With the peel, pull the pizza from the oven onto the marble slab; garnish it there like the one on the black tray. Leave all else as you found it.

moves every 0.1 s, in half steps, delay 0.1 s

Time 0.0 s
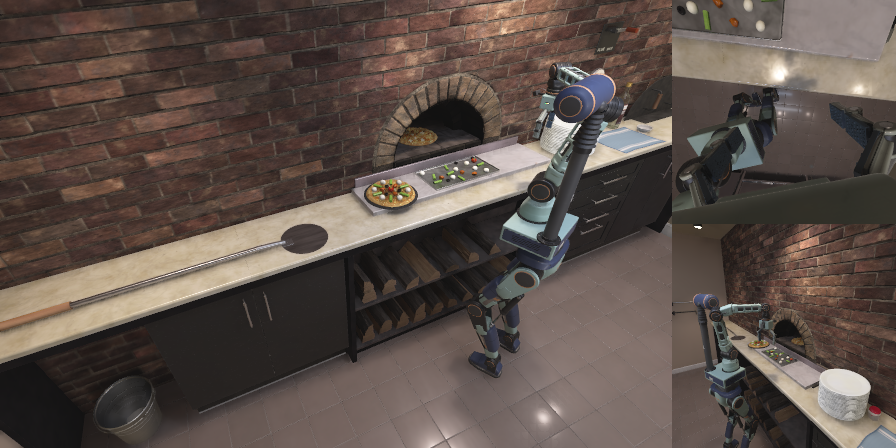C537 R736685664499600500571501570138e734626577

hold
B500501501
B502504504
B504508508
B506513512
B507517516
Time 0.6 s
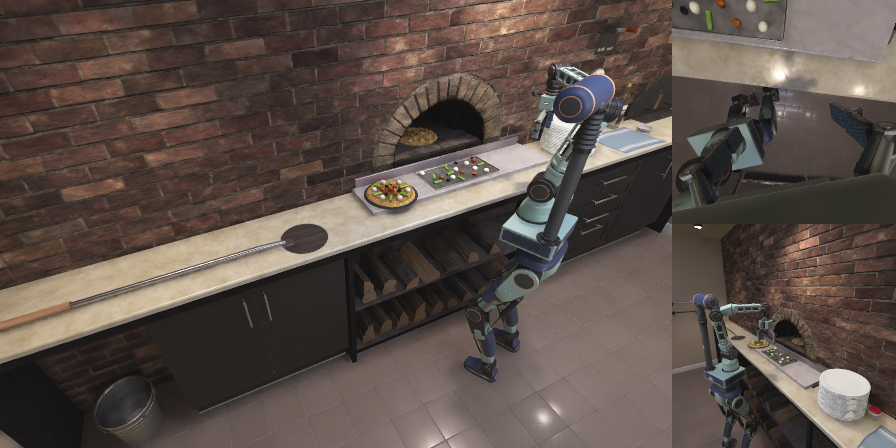C537 R733686663499600500570501571138e731626576

B508520519
B510523523
B511527526
B512530528
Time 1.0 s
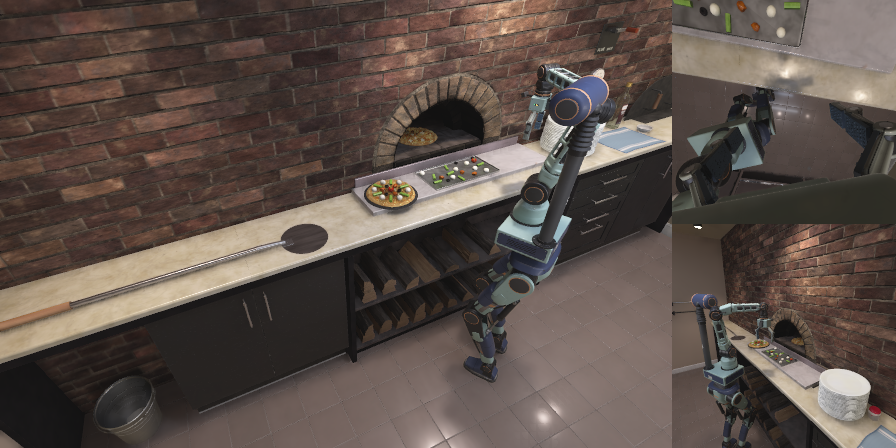C537 R718685661499600500565501576138e721626573

B513532530
B514534533
B515536534
B516537536
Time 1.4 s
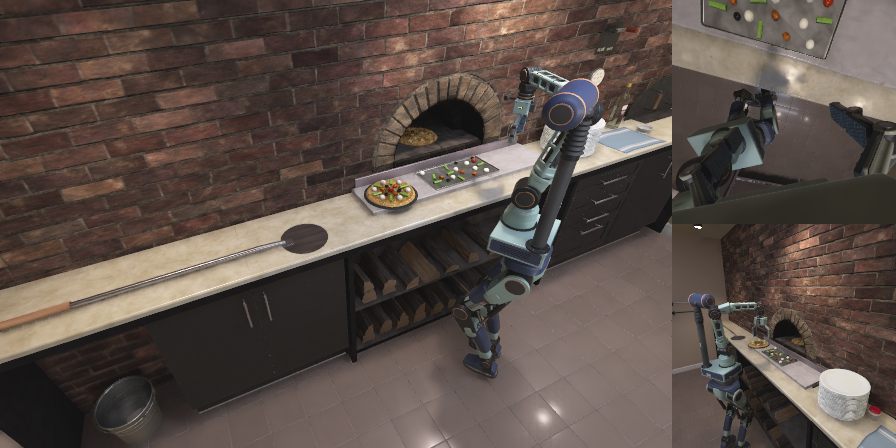C537 R696686654499600500558501582138e707626567

B516538536
B515538537
B515538537
B515538536
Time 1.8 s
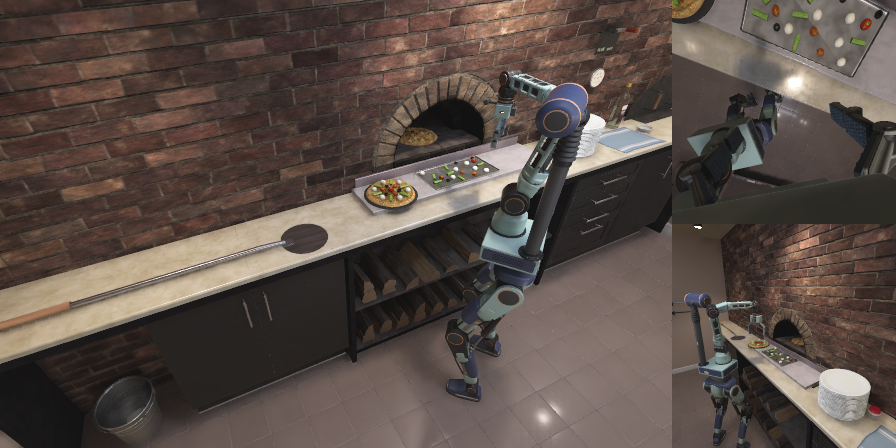C537 R672685644499600500548501588138e692626559

B515537534
B515535534
B514533532
B513531530
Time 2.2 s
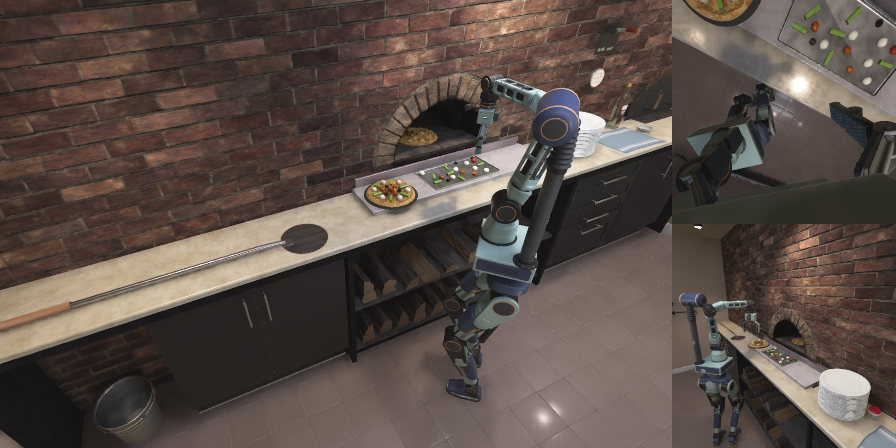C537 R650685632499600500539500592138e679626550

B511528527
B510525524
B509521520
B508518517
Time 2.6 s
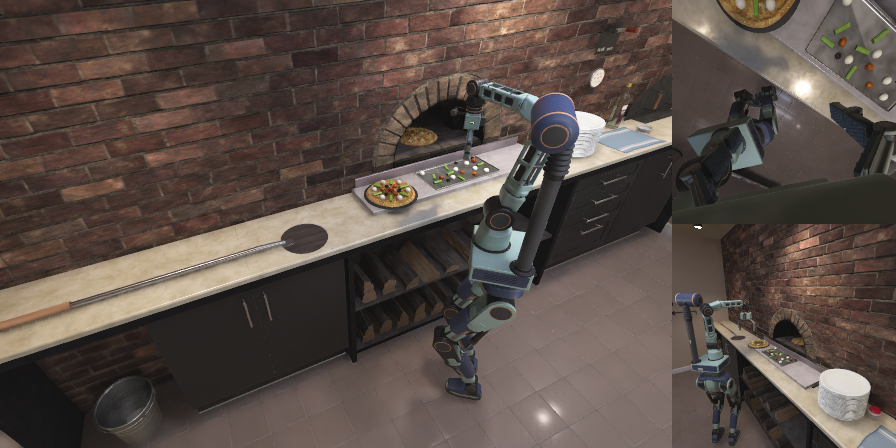C537 R634685622499600500531500595138e670626543

B506514514
B504510510
B503506506
hold
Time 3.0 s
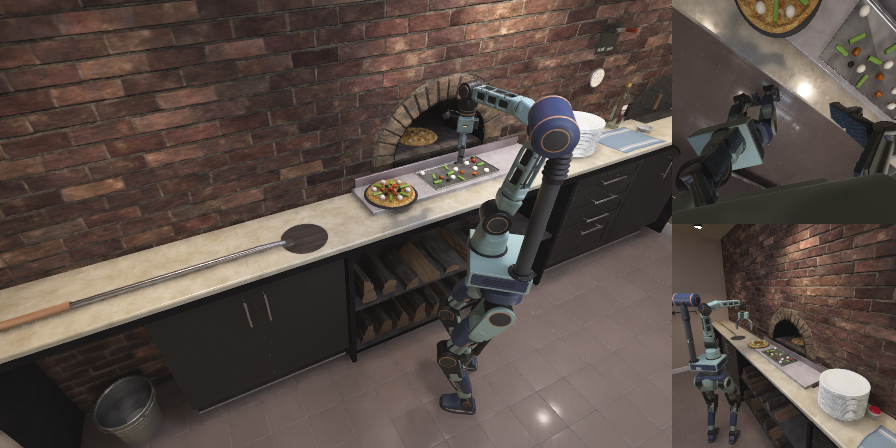C537 R627685616499600500528500596138e667626539

B505503505
B511508512
B519515521
B526521529
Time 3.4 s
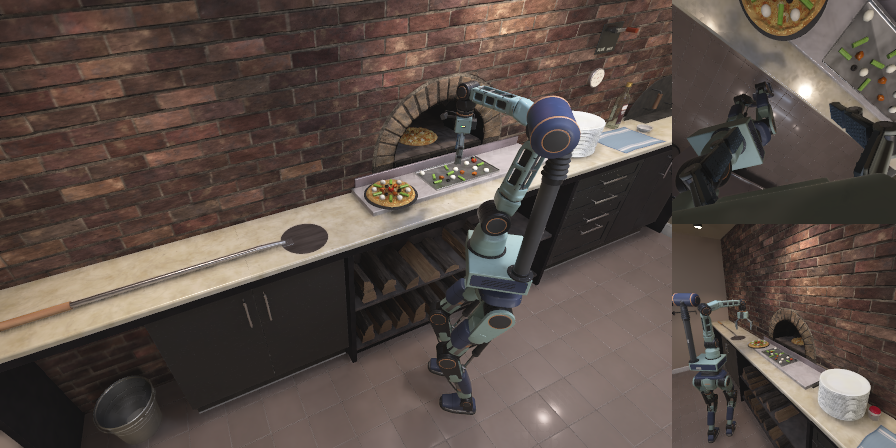C537 R621686614499600500525501597138e662626538

B532526536
B538530542
B542533547
B544536551
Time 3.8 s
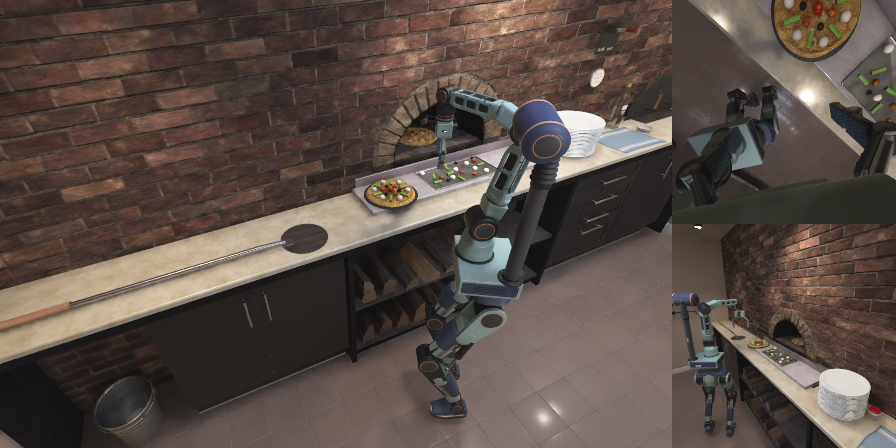C537 R595685603499600499514501599138e642626531

B545537553
B547538554
B547538553
B545537552
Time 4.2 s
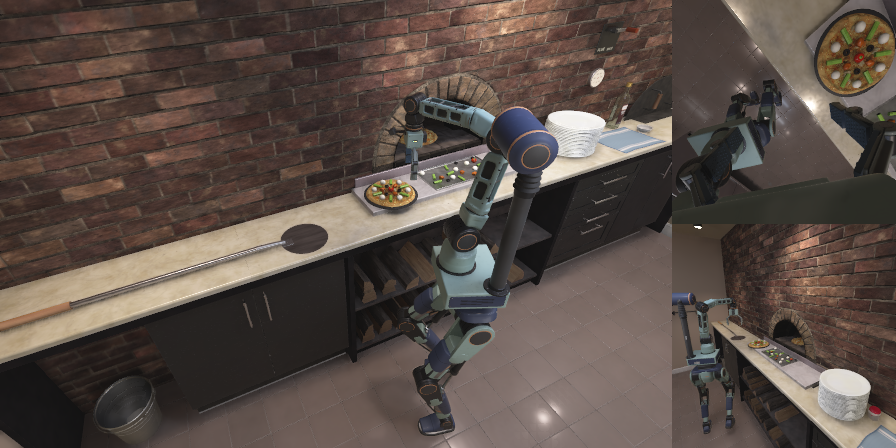C537 R561685582499600499498501600138e619626519

B542534548
B539531544
B534527538
B528522532
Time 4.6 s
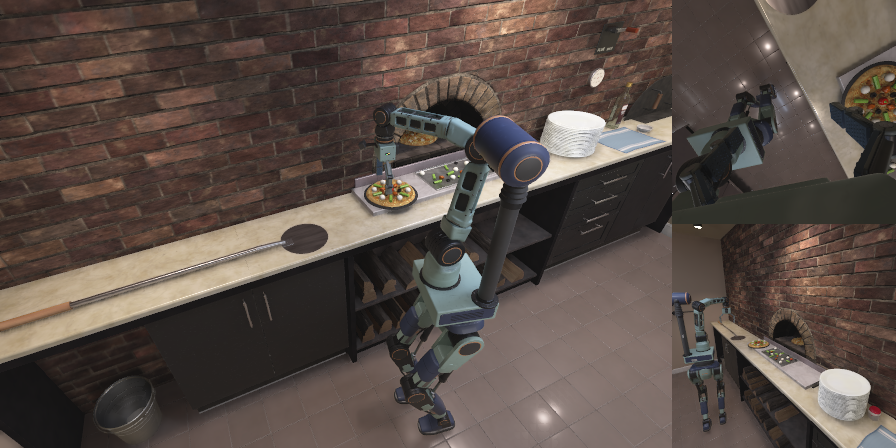C537 R533685559500600500483500599138e601626506

B522517525
B515512517
B507506509
B504502502
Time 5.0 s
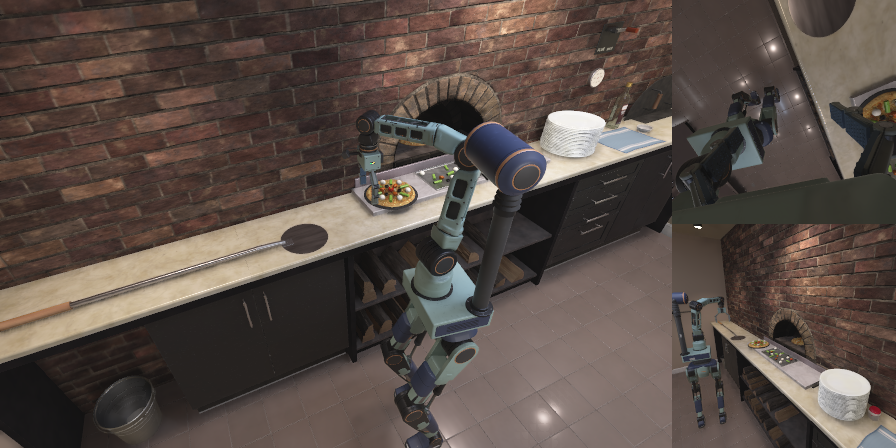C537 R522685547500600500477500597138e595626500

B510501499
B522503499
B534506500
B544508501
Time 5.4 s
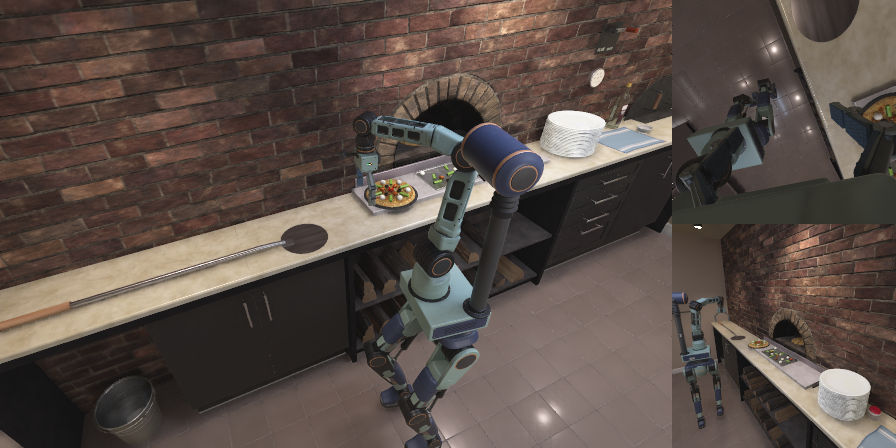C537 R517685545499600499477501597138e587626497

B551509500
B557510500
B562511500
B564511500
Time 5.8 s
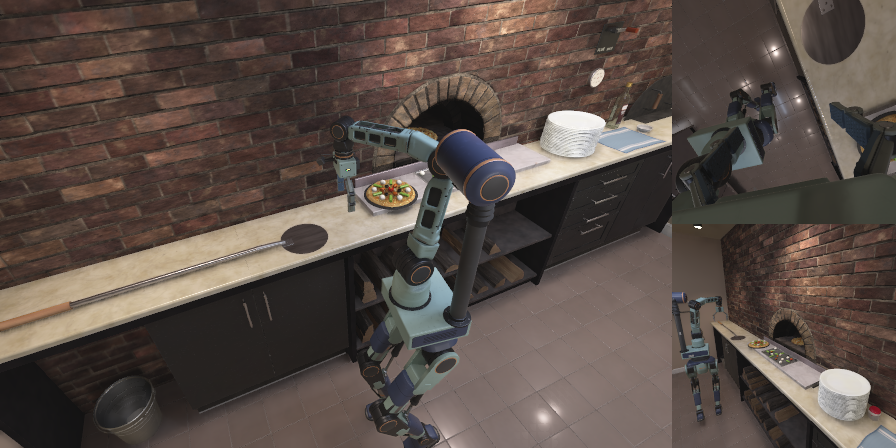C537 R495685536499600499477501597138e565626487

B566511500
B564511500
B561511500
B556510500
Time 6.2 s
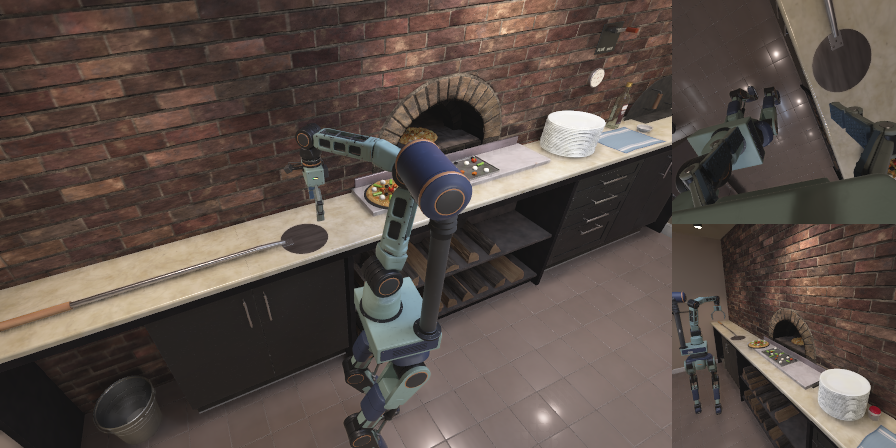C537 R468686524500600499477501597138e538626476

B549509500
B542508500
B534506500
B524504500
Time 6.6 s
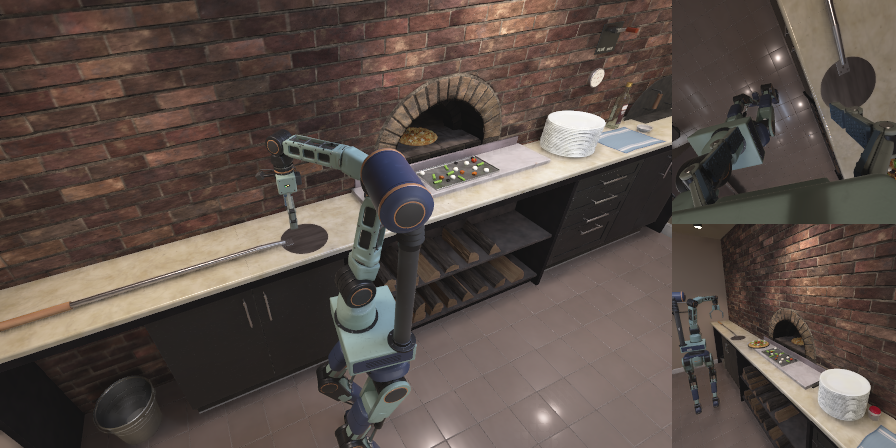C537 R449685516500600499477500597138e520626468

B512502500
B505501497
B507504489
B516508477
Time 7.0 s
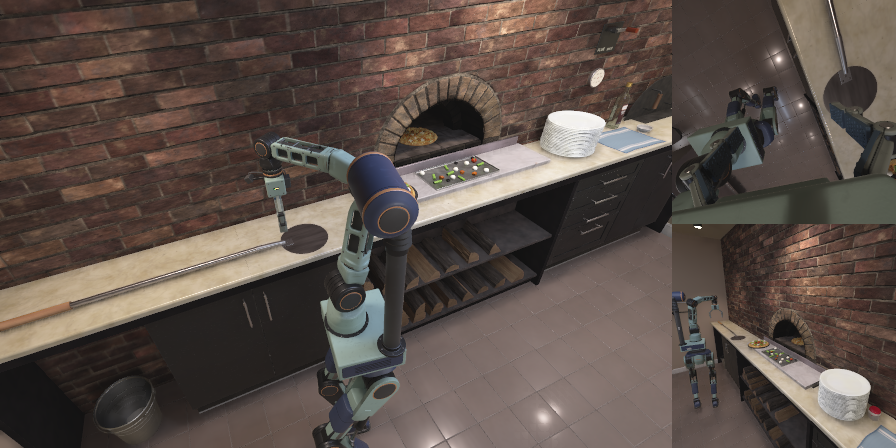C537 R444685514500600499477501597138e516626466

B527512464
B536516453
B543519444
B549521436
